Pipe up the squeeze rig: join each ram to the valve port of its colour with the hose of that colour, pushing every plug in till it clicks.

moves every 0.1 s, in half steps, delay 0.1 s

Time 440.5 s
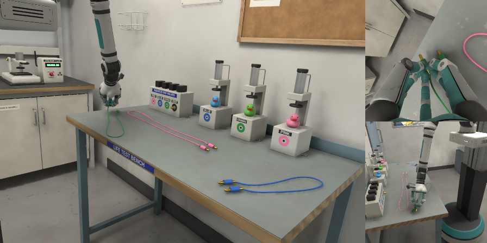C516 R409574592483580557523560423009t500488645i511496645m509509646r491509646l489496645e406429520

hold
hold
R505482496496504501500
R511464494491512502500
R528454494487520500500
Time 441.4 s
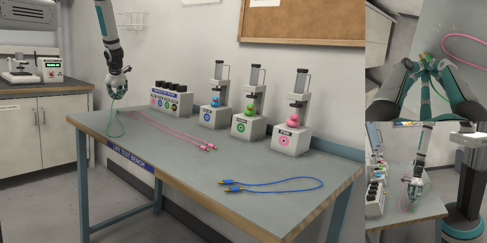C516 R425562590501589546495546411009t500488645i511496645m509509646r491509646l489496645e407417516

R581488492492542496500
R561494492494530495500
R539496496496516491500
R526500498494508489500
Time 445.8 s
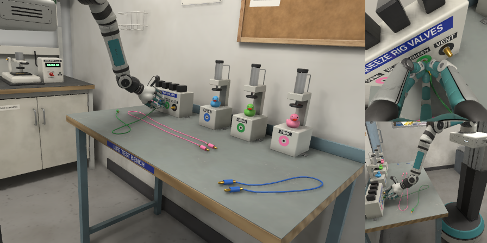C516 R475572599571549550475585453012t500489645i510498645m510512647r491513647l490498645e411454520

R521488519508498491500t500501500
hold
R521486519
hold
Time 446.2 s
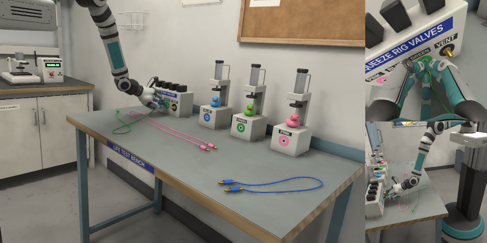C516 R476572599572547551477586454013t500489646i510497645m510512647r491513647l490498645e411455520

hold
R521486519
R523484521
R523482521
R524482519
hold
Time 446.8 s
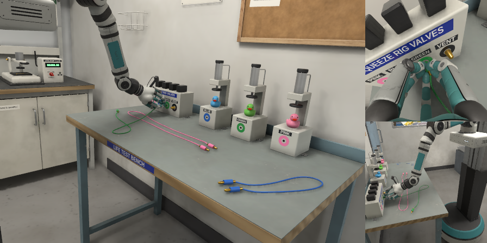C516 R476571600572546552477586454014t500489646i510497645m510513647r490514647l490498645e411455520

hold
hold
R512494509
R505498504
R501498502t500498500i501499500m497497498r503496498l499498500
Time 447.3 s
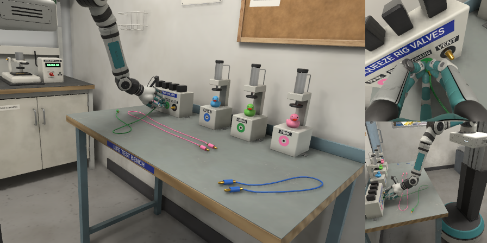C516 R476572600572545552478587455012t500489646i511497645m510511647r490512647l490497645e411455520

R499494498t500492500i507497501m501503499r499503499l493497501
Rt500489501i511496502m503507500r497506500l489496502
Rt500491501m503508500r497507500
Ri506498501m503507501r497506500l494498501
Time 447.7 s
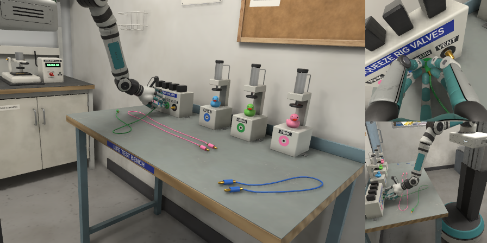C516 R476571600573544552479587456025t500479647i519494646m512516646r488517646l481494647e411455520

Rm502503500r498503500
Rm501500500r499501500
Rr500499500
R499498496
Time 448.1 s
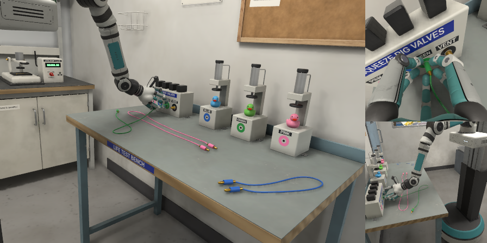C516 R476571600573544552479587456031t500477647i522493647m514519647r486519646l478493647e411455520

hold
hold
R499496498
hold
hold
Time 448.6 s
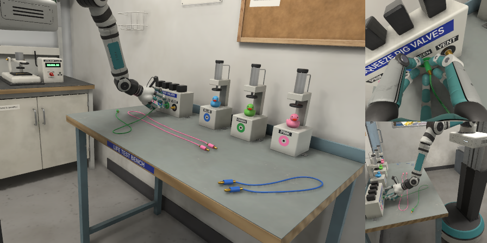C516 R476571600573544552479587456030t500477647i522493647m514519646r486518646l478493647e410455520

R494496492
R488492484
R482480479495500506500
R478470477487500512500
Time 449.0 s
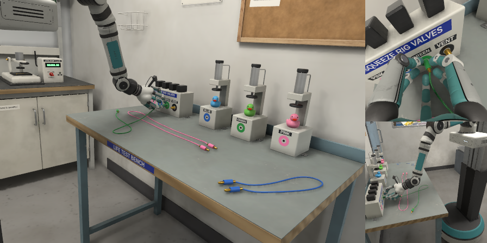C516 R473569597571548551476585454030t500477647i522493647m514519646r486518646l478493647e410451521

R472462476472494513500r501500500
R467462475457488512500
R457466475452480516500
R447472472453474520500
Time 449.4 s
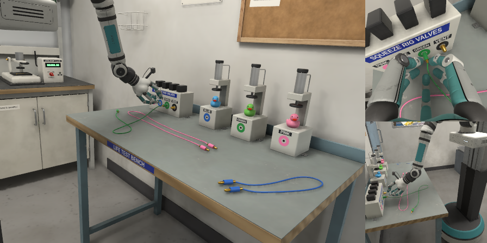C516 R466563593563565542474569432030t500477647i522493647m514518646r486518646l478493647e408433520

R443480473458470521500
R442488476467468522500
R443494477473468525500
R451496481481470521500
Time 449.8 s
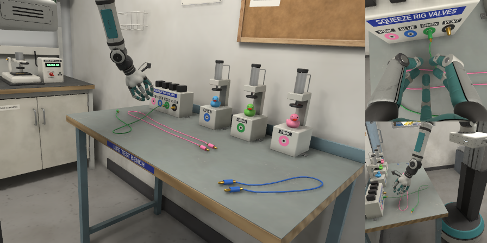C516 R451561587539585535485543411030t500477647i522493647m514518646r487518646l478493647e407421517

R455500483489472518500
R457504482490474517500
R451506481497474522500
R439512481502472533500
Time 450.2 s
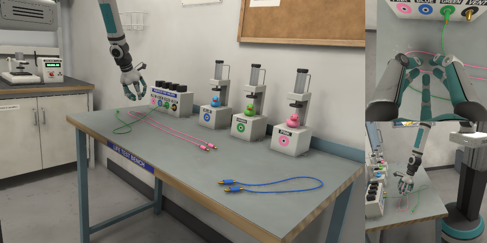C516 R440562585519591536497538407030t500477647i522493647m514518646r487518646l478493647e408417515

R435516479508472534500
R444516484512472526500
R452518489516472518500
R454522495517470512500
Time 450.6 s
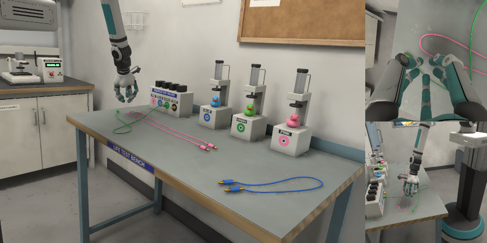C516 R428566583495589546509546412030t500477647i522493647m514518646r487518646l478493647e412418514

R457526499522470509500
R465526503524474505500
R479522505521482502500
R490514507516488501500
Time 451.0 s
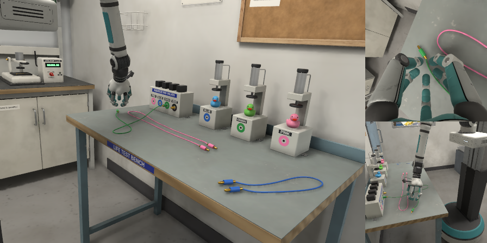C516 R421571584485582556521558421030t500477647i522493647m514518646r487518646l478493647e414425515

R497506502
hold
hold
hold
hold
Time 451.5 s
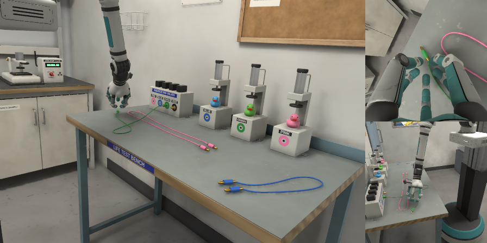C516 R421572585483580558522560423030t500477647i522493647m514518646r487518646l478493647e415427516

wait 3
R499508508
R495520521
R491530532500498500500
R487530537
R490526530
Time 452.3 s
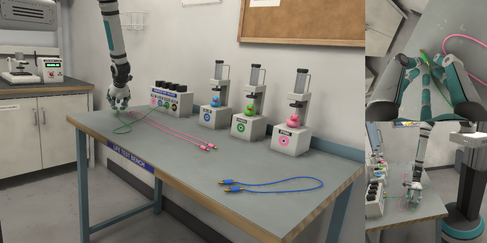C516 R420577591482580557523560423030t500477647i522493647m514518646r487518646l478493647e413434518

R494520519
R497512510
R498508501t500502500i498500500m499499500r501499500l502501500
R499504498t500506500i495502500m497496500r503496500l506502500
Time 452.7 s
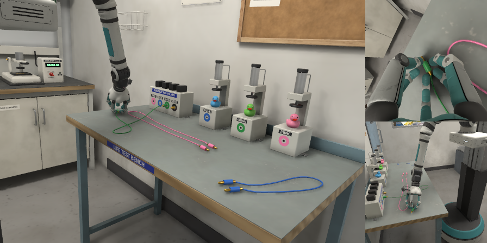C516 R418581595482580558523560423030t500477647i522493647m514518646r487518646l478493647e412439519

R500502497t500509500i492503500m495494500r505493500l509503500
R500500497t500505500i495502500m494492500l506502500
R500500497t500506500i494502500m497496500l506502500
R500500497t500502499i497501498m498498498r502498498l503501498
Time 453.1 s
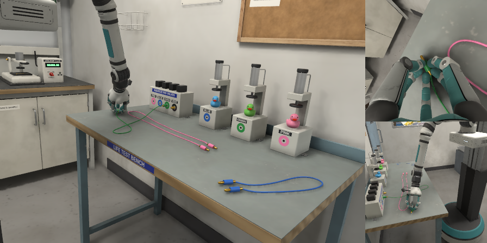C516 R418582595482580558523560424016t500485647i515495647m510513647r490513647l486496647e412440519

R500500497t500504497i494502496m496497496r504496496l506502496
hold
Rt500503498i495501498m495496497r505496497l505501497
R502492499i496501499l504501498
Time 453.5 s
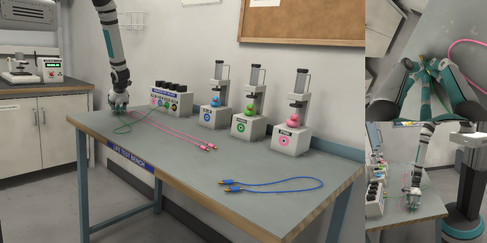C516 R418583595482580558523560424010t500488645i511497644m509511645r491510645l490497645e412440519

R500486497t500503500r504496498
R500478497m496497498
R500472497
R500466497
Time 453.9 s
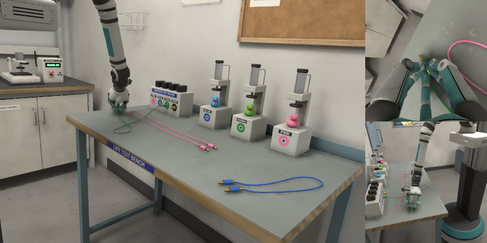C516 R418580595483580558523560424010t500489646i511497645m509510646r491510645l489497645e412436519

R500464497l505501498
R499476498
R499490498
Rr505496498
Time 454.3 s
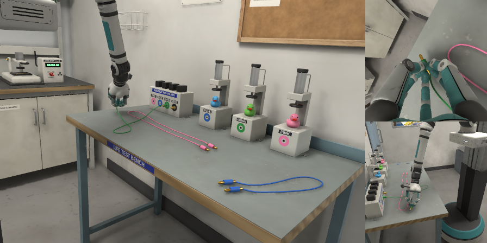C516 R418574595483580558523560424010t500489646i511497645m509510646r491510646l490497645e412432518

hold
hold
R509482488502504499500m495496498
R522468479500510497500i496501498
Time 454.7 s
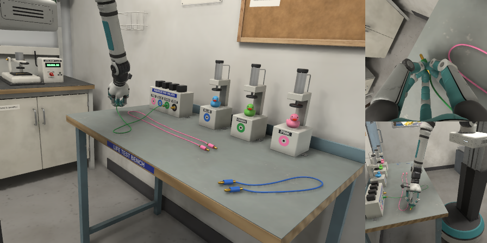C516 R418574595483580558523560423009t500489646i511497645m510510646r491510646l490497645e412431518

R541462465500514497500
R557466453500516497500
R572472442502518496500
R580478436502520496500
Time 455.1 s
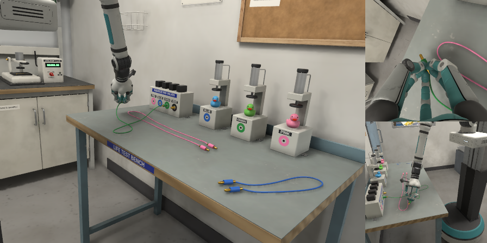C516 R431566585492580560515560422009t500489646i511497645m509510646r491510646l490497645e417422513

R583482434502520496500
R584484432500520497500
R584488432500520497500
R586488434501522494500
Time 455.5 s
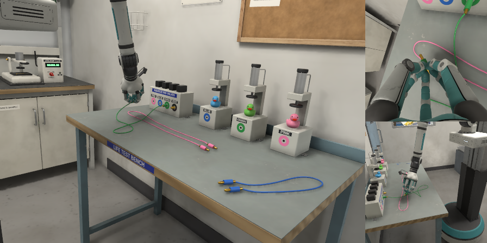C516 R449563571503579561504561421009t500489646i511497645m509510646r491510646l490497645e426418505

R584492432499520496500
R586494431499520496500
R588494435499520496500
R587494436499520496500
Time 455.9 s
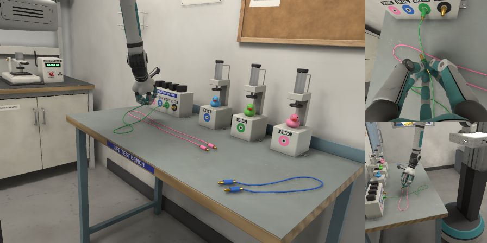C516 R468562557515579560494561421009t500489646i511497645m509510646r491510646l490497645e435416497

R587496436499520496500
R587498436499520496500
R587498436499520496500
R587500436499522496500
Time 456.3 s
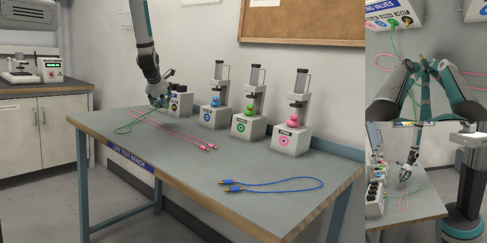C516 R484562545524579557486561422009t500489646i511497645m509510646r491510646l490497645e443417488

R588500437499522496500
R586502438499520496500
R586504438498520497500
R588504440498520497500t500503498
